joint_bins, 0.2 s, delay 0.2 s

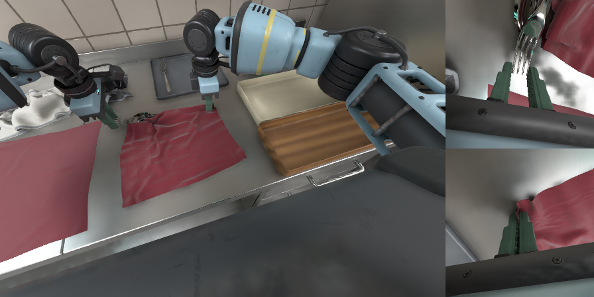R joints 117 20 -87 76 88 -91 -28, 588 -96 19, 0 2 -100, -100 10 0, 2. L joints 129 33 -105 85 -85 78 -39, 600 193 30, 10 -1 -99, -99 0 -10, 23. Torso joints 381. Base. Head -17 57. Camera 190 -21 389, 52 -16 -84, -29 -96 0

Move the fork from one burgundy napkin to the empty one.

128 128 128 128 128 128 128 3 130 135 126 138 119 121 134 30 128 128 128 128 128 128
